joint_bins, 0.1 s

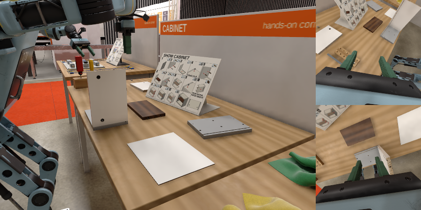R joints 123 28 -82 93 98 -101 68, 507 -114 1068, 1 0 -100, -2 -100 0, 40. L joints 96 109 -79 126 133 -48 -61, 368 377 1013, 40 -65 -64, -85 -52 -1, 66. Torso joints 427. Base. Camera 304 -1004 1139, 34 88 -33, 93 -36 1

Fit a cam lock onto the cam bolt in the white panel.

128 128 128 128 128 128 128 92 128 128 128 128 128 128 128 153 128 138 142 125
